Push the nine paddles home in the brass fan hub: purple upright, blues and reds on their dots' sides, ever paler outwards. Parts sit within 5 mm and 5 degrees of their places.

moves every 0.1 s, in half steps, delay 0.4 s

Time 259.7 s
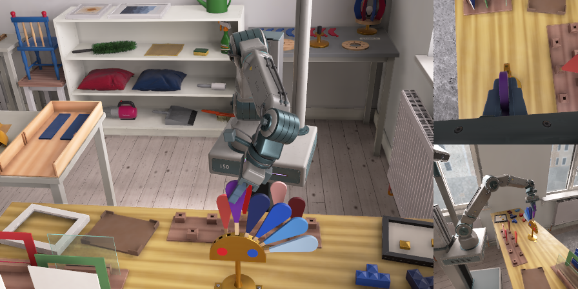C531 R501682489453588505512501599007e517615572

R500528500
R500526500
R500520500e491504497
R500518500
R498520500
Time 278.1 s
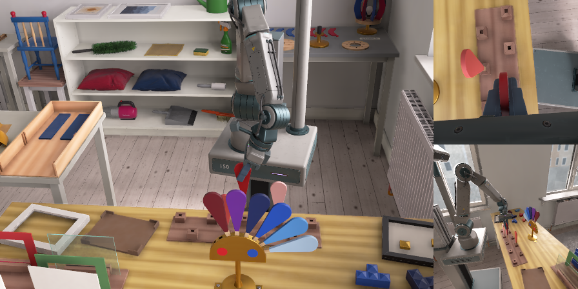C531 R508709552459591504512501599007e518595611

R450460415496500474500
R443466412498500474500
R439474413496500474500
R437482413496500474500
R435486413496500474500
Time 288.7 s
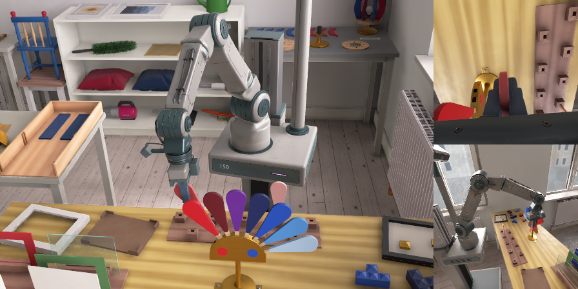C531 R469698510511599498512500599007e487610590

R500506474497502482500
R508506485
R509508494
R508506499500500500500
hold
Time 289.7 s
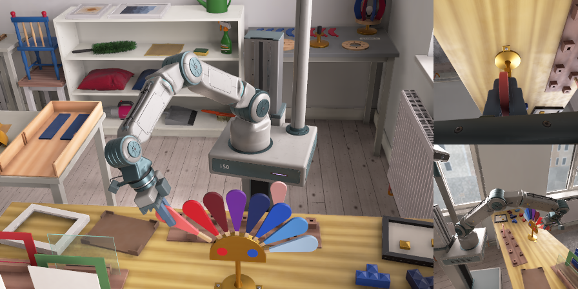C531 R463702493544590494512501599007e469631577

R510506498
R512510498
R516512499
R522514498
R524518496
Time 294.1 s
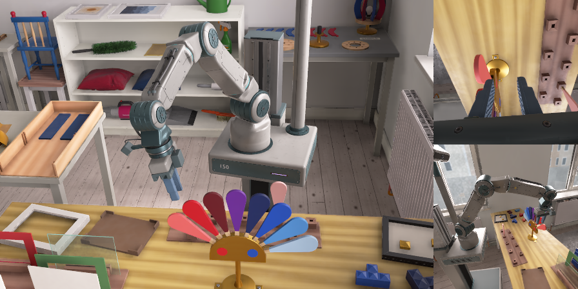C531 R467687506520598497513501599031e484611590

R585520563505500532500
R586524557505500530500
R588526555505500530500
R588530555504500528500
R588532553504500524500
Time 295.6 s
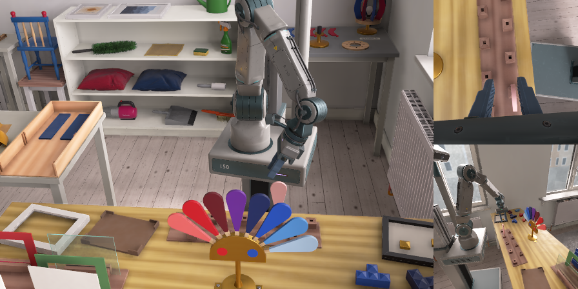C531 R532706551454589505512501599031e523596605

hold
hold
R500518500500500502500
R500536500
R500554500
R500564500502500500500
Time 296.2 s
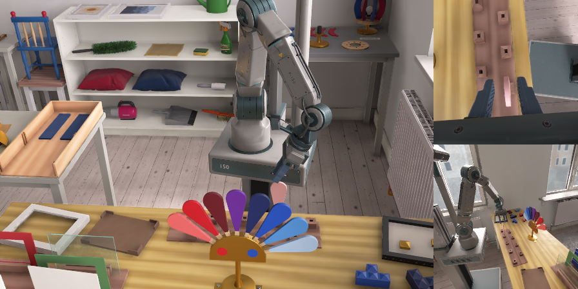C531 R535711553453588505512501599031e524598601

R500560500
R500546500500500500488e499522458
R500528502
R500516502
R500506500
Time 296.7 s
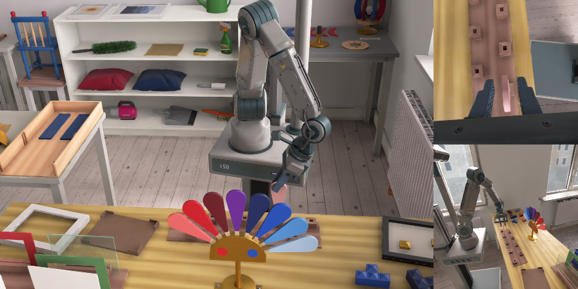C531 R535721553453588506513500599031e525602591

hold
R498498500500500500481
R500500500
hold
hold
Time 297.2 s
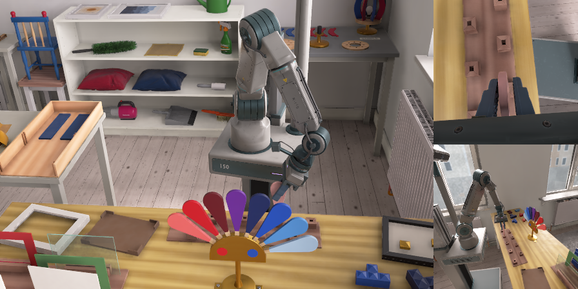C531 R535729553452588506513500599019e525606584

R500498500
R500486500
R498470500
R498448500
R498434498
R487434492499500496500
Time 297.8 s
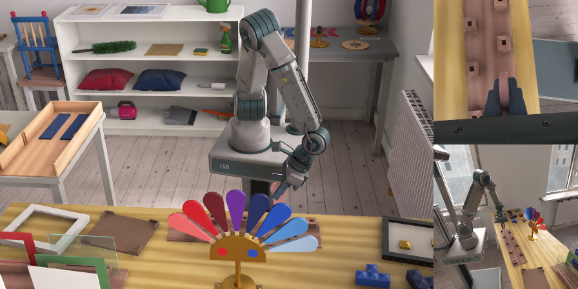C531 R535729553452588506512500599007e525606585

R471442482498500490500
R453452473499500484500
R440460467498500478500
R427468459496500472500
R417476453495500468500
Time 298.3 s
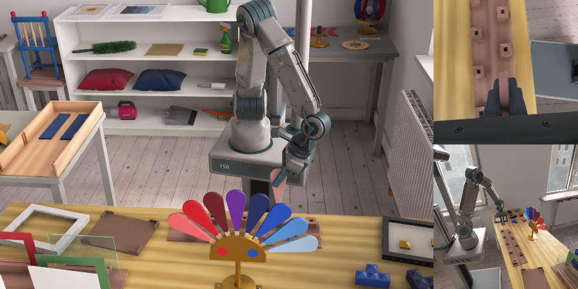C531 R534715552454588505512500599007e523599597

R412486447495500466500
R412496443496500462500
R410504446496500462500
R410510444494498462500
R412516445494498461500
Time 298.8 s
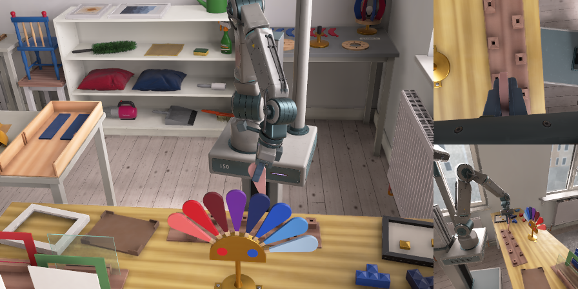C531 R517705543475597503513500599007e516595609

R412520445494500461500
R412522443494500462500
R414522441494500462500
R417522438496500460500
R419520438496500460500
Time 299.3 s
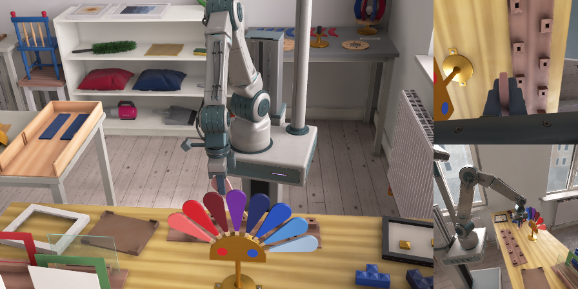C531 R492706528510599499512500599007e497600602

R425518437494500464500
R433516436495500468500
R445514438495500470500
R459510444496502474500
R475506455497502482500
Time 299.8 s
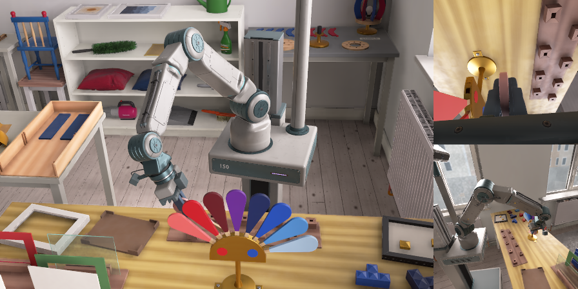C531 R469712512545589495512500599007e468621590

R488502465498500486500
R503502479
R511504492
R510502500
hold
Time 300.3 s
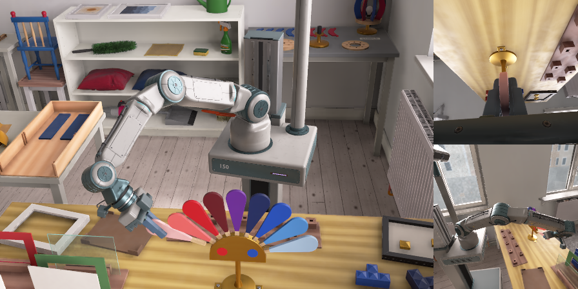C531 R455715497566575491512500599007e455648578

hold
hold
R506500499
R512504500
R514504500
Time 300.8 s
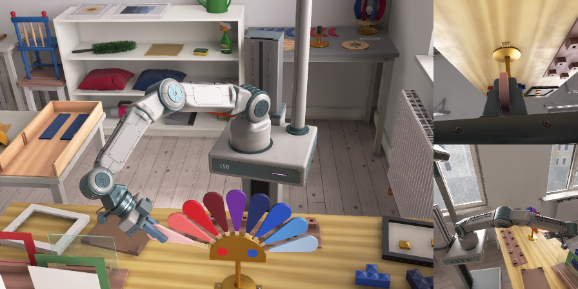C531 R457716494568572491512501599007e455651576

R512502498
R514504498
R518506499
R524508498
R530508497
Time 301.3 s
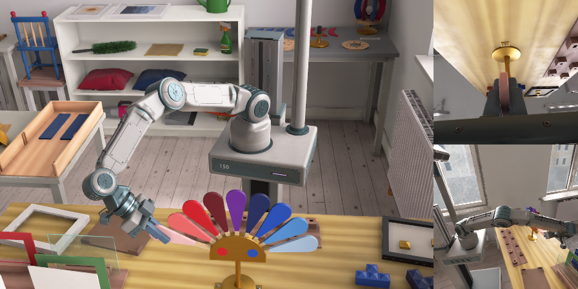C531 R459716494568572491512500599007e455650576

R532510497
R532510495
R526508496
R518504497
hold
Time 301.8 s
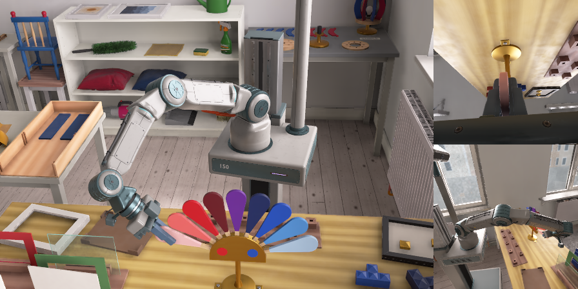C531 R463718494568573491513501599007e456648576

R518506497
R520506497
hold
R518504497
R508502497
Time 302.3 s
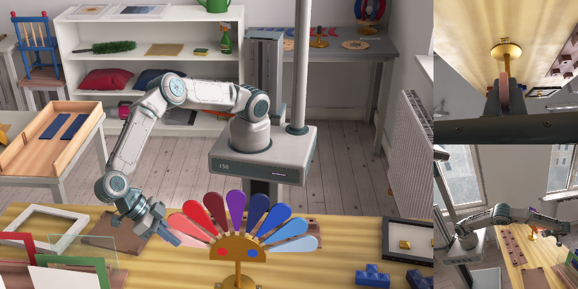C531 R465719494568573490513501599007e457647576

R500500498
R498498500
hold
R500498500
R498500500500502498500
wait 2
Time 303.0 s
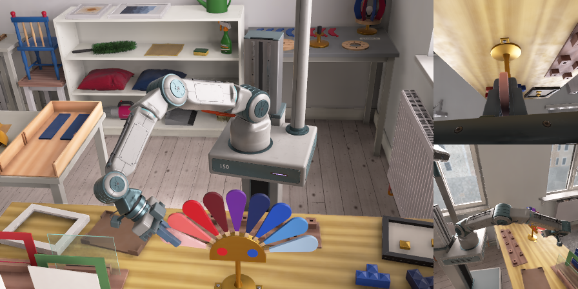C531 R465719493568573492512500599007e457648576

R498498500500500500524
hold
hold
hold
R502498500
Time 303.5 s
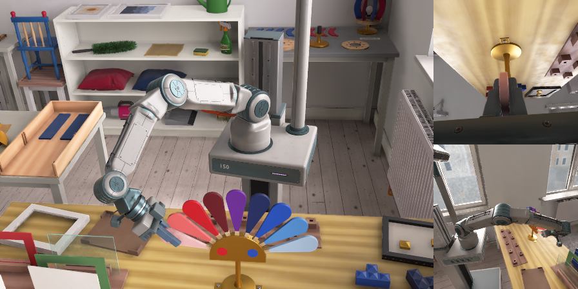C531 R465719493568572491513500599007e457648576

R498492500
R494482499
R482466501
R472452502500500500509
R462438506
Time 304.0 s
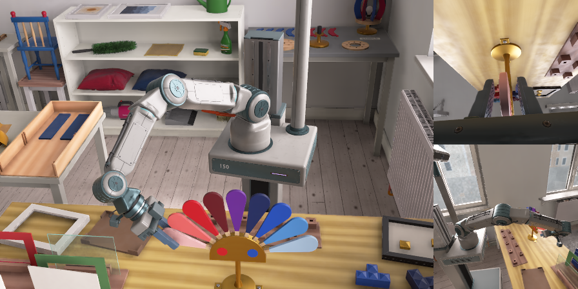C531 R464718494568572491513500599031e456648576

R459428509500500500514
R458422515
R459426525500500498513
R467438536
R478452542
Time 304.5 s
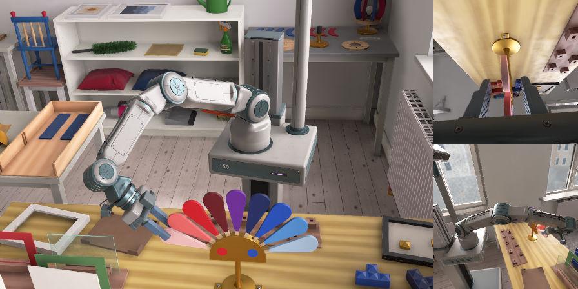C531 R459708494568573491513500599040e457646577

R488468540
R493482532
R497492517
hold
hold
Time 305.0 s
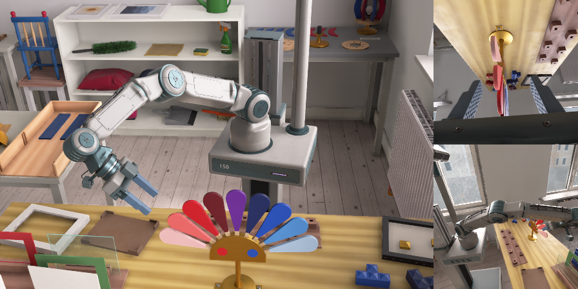C531 R449690502569572490513501599066e456641582

hold
hold
hold
hold
hold
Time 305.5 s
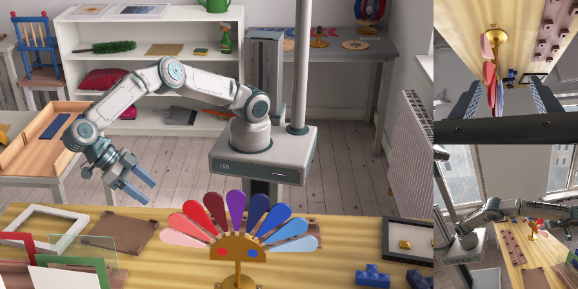C531 R448687506569572491513501599066e455638586

hold
hold
hold
hold
hold
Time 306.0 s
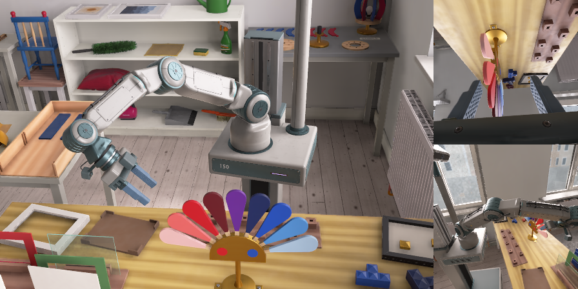C531 R448687506569572491513501599066e455638586

done
